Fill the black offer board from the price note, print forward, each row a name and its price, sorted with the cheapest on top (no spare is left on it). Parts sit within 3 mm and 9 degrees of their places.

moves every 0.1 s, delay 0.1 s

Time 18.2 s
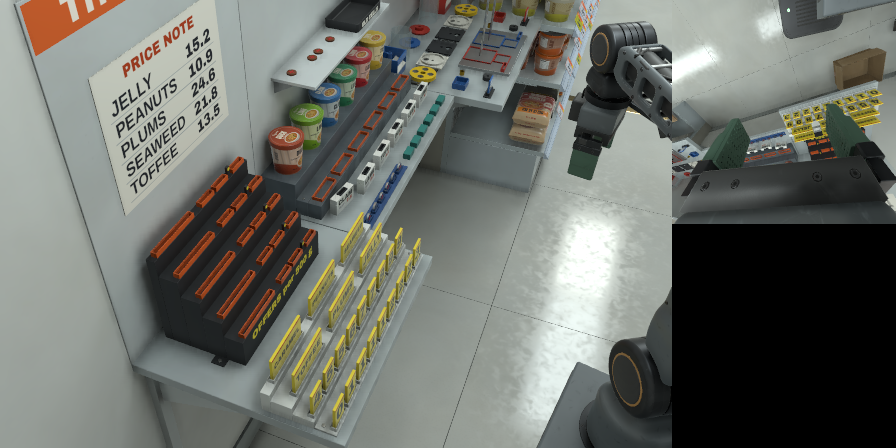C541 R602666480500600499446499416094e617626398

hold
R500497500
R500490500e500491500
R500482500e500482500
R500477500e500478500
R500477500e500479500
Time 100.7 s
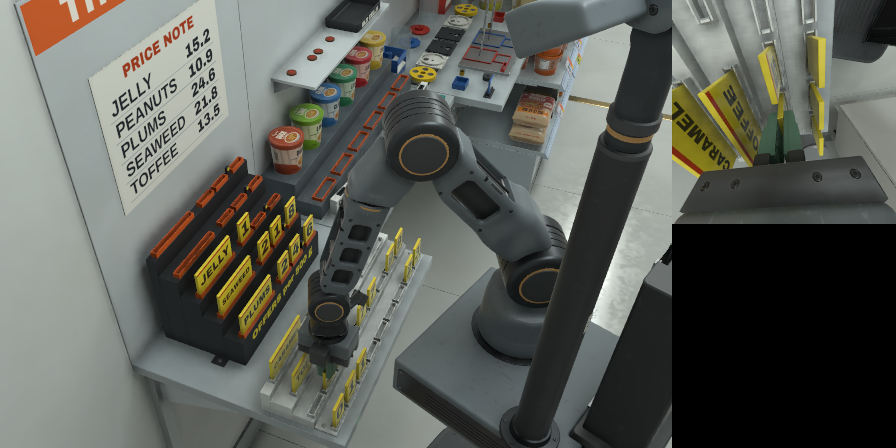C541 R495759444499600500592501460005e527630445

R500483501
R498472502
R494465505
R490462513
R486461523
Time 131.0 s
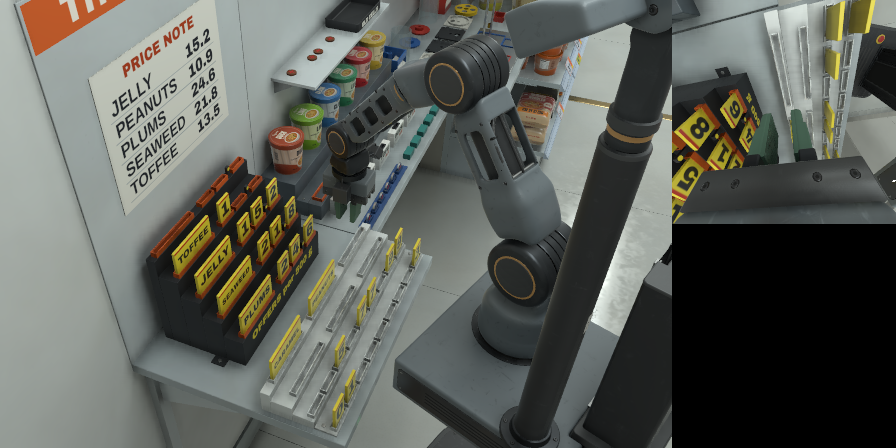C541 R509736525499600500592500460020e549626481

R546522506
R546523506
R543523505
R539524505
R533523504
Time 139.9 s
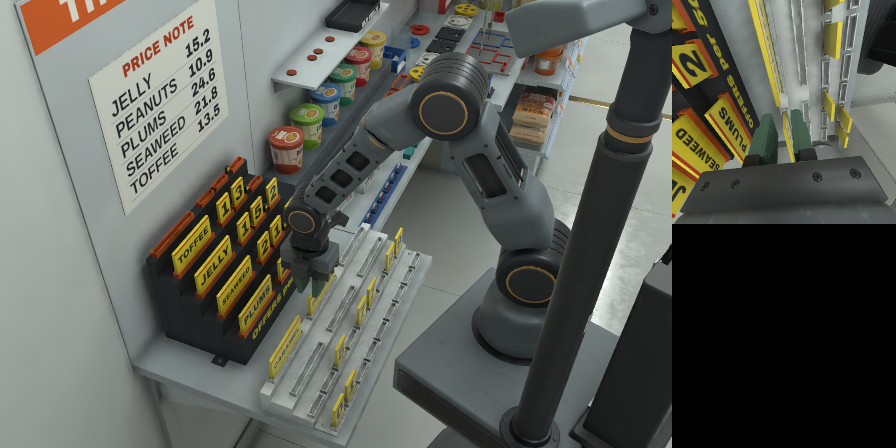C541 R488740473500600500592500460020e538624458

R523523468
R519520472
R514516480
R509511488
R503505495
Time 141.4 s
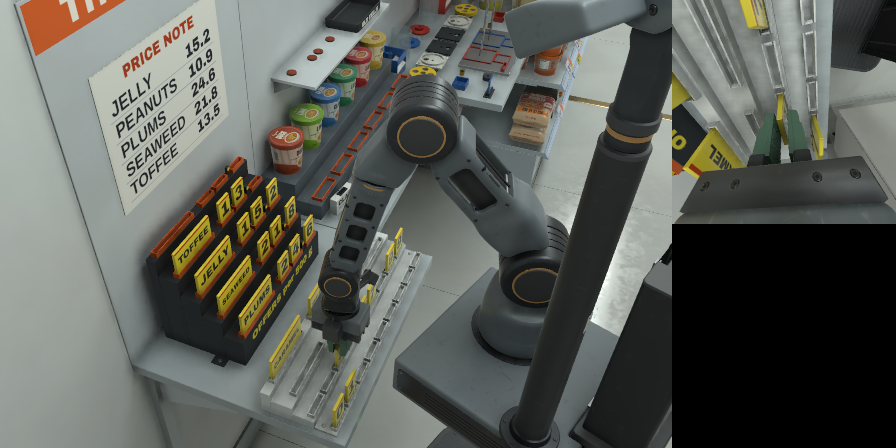C541 R500759457500600499591499459013e529629453

hold
hold
hold
R500494500
R500483500
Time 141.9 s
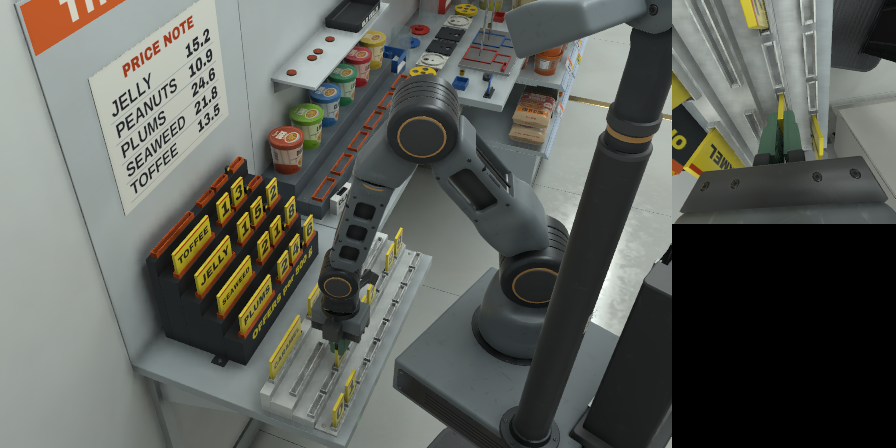C541 R500759457500600499591499459005e529629453

R497473504
R490468512
R485468522
R482470531501500500500
R482472538
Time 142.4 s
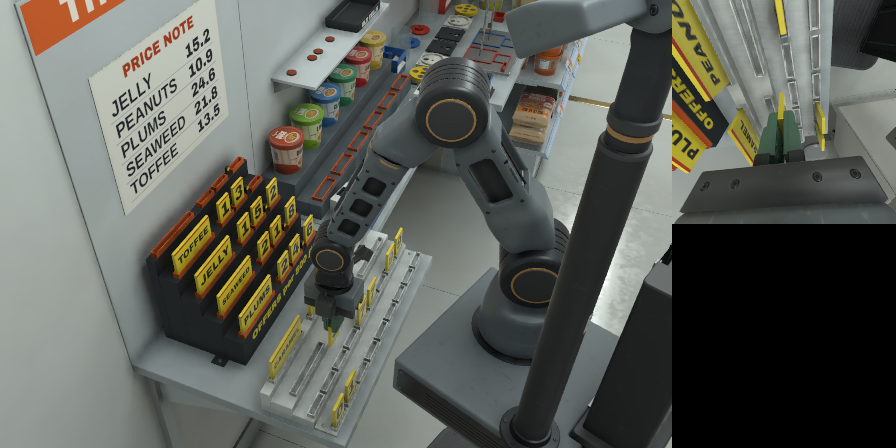C541 R495743463500600499591500459005e541621455

R482475542
R482478543
R482479544
R482479543
R482479543
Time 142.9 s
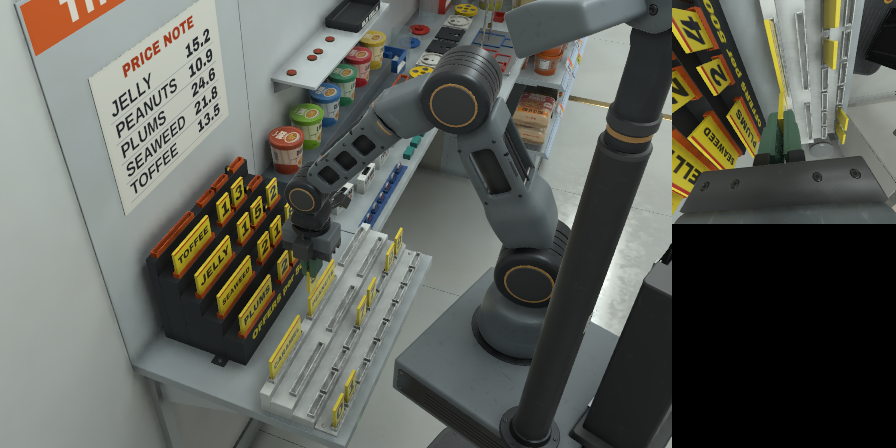C541 R486731484500600500591500460005e542622461

R482479543
R482479543
R482478543
R482478543
R482479543
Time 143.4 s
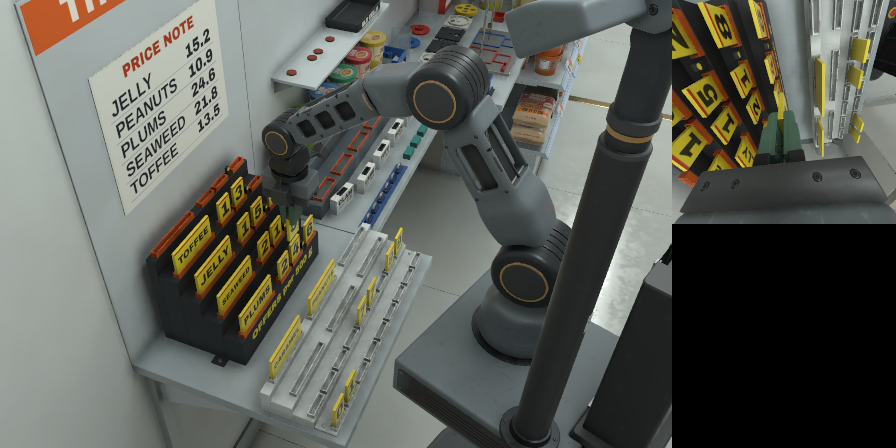C541 R474718510500600499591500460005e537628472

R483479543
R482481544
R479485544
R476494541
R474505536
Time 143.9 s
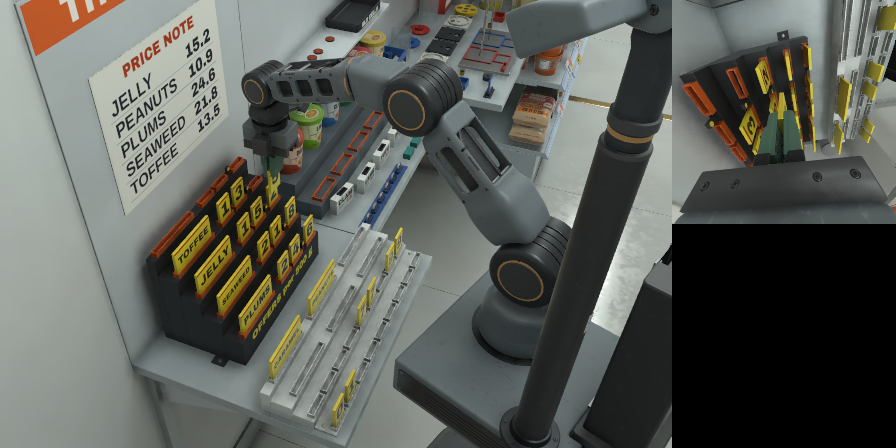C541 R463708533500600499592500460005e528644485

R477513527
R482516516
R488512507
R494506502
hold
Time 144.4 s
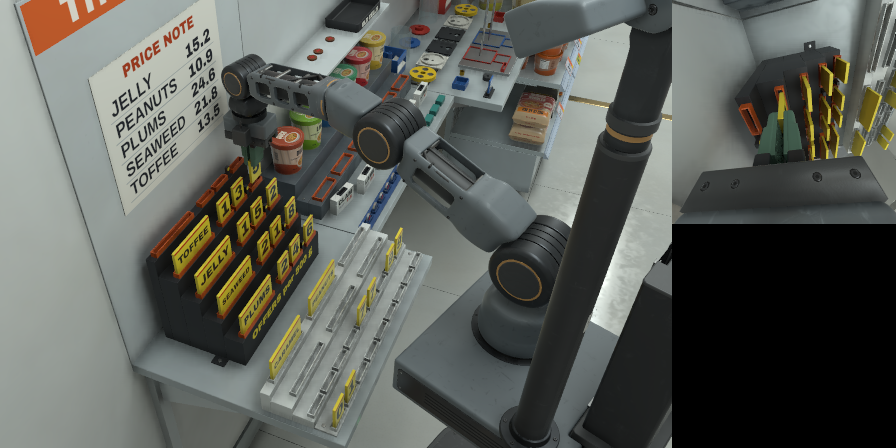C541 R453714543500600500592500460005e520662492

hold
hold
R500501499
R500502498500499500500
R499504498
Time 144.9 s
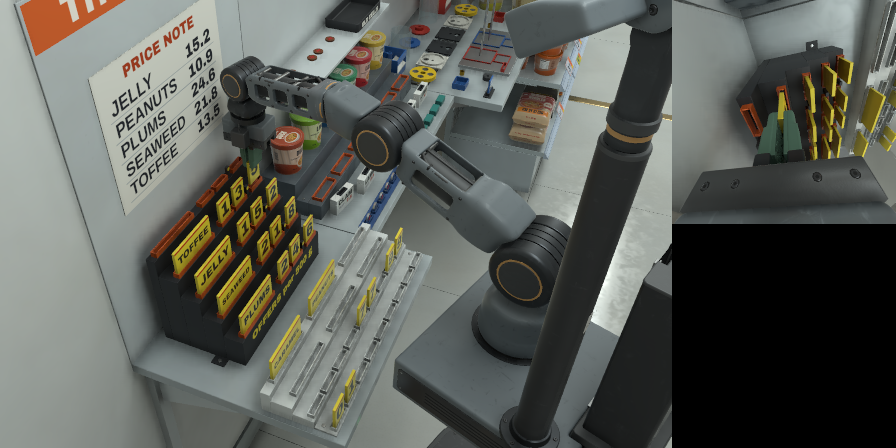C541 R453714543500600500592500460005e520662492

R499505499
R500506500
R501506500
R500506500
R500504500
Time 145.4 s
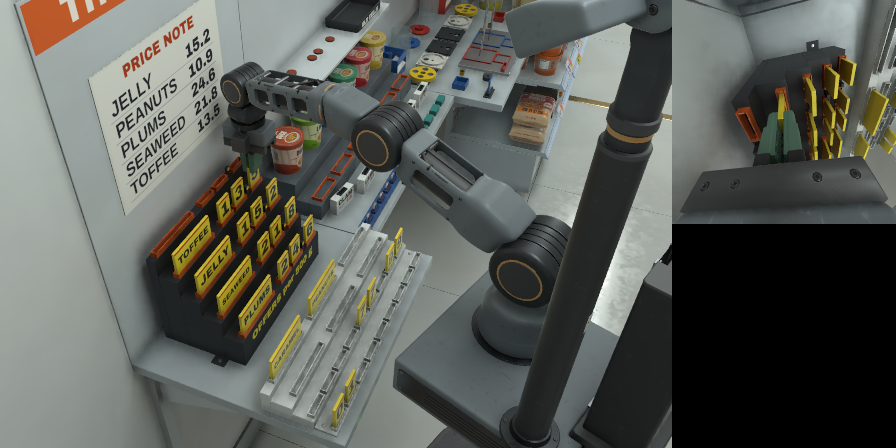C541 R453717543500600500592500461005e520662491

R500502500
hold
hold
R500500500500500500510
R500500500500500500508
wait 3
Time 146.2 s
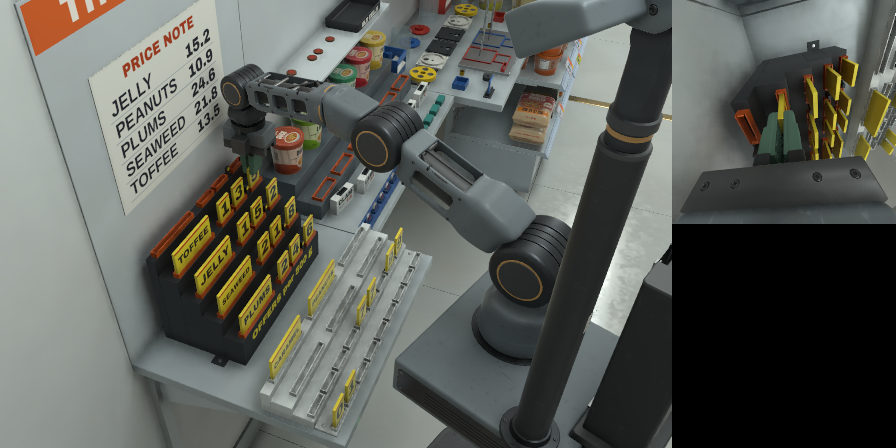C541 R453718543500600500592500461008e520662491

hold
R500495500500500500507
R500484500
R504480496
R512489486
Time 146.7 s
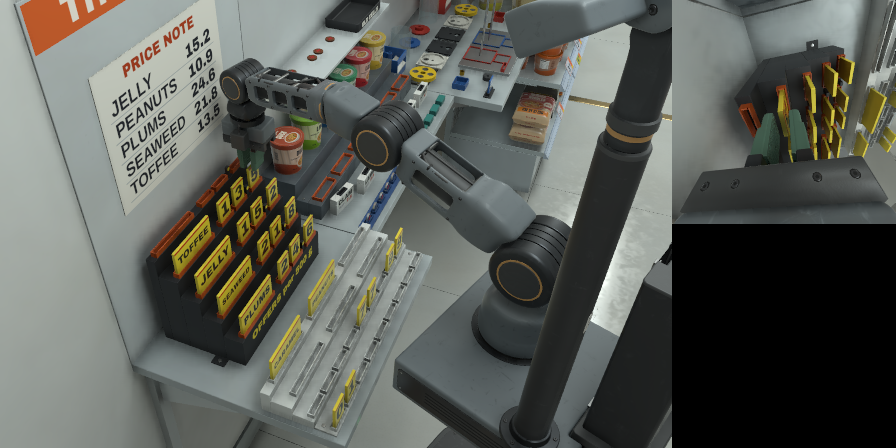C541 R453714543500600500592500461020e520662491

R519498477
R524508469
R527517463
R529523459
R528526458
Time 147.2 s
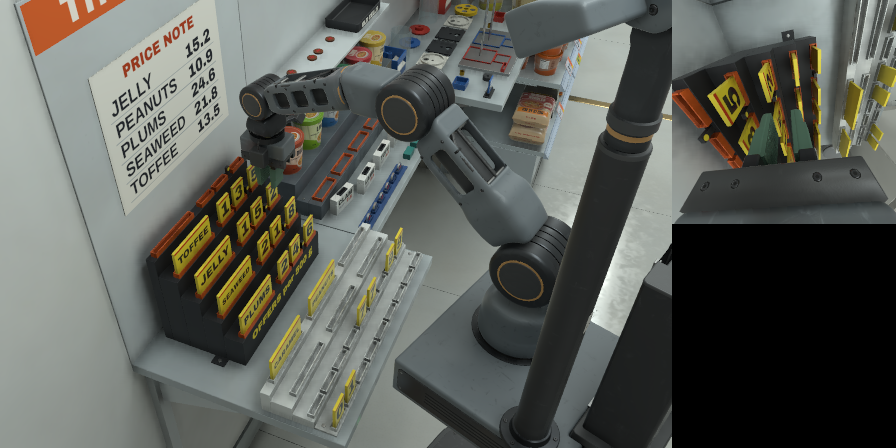C541 R465717528499600500592501460020e529640482

R528528459
R527528460
R526528460
R526528460
R524527462
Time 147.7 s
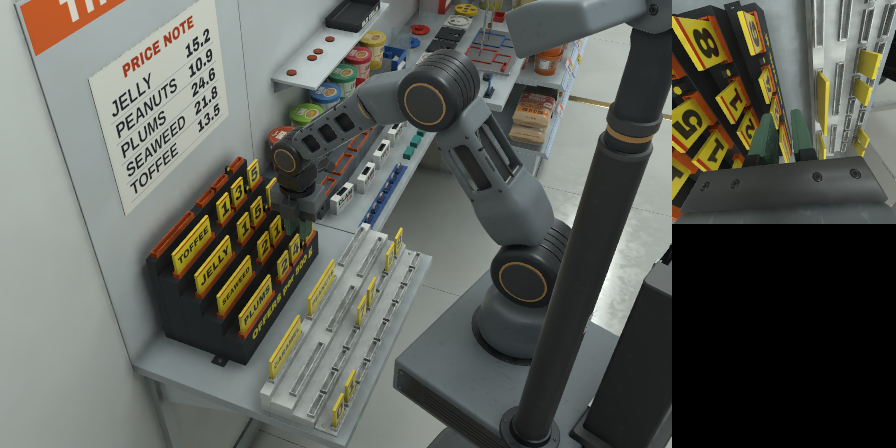C541 R480733505500600500592501460020e536629472

R522525465
R517522473
R512517482
R506510490
hold
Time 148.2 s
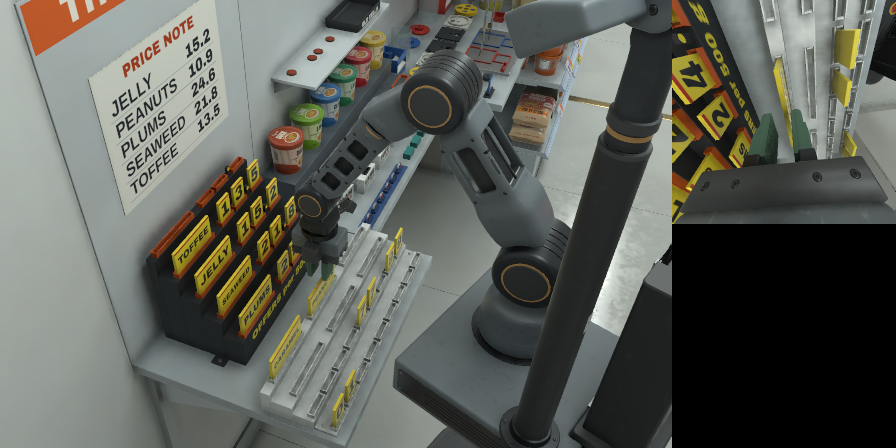C541 R490744491500600500592500460020e536627468

hold
R500500501
hold
hold
R500506500
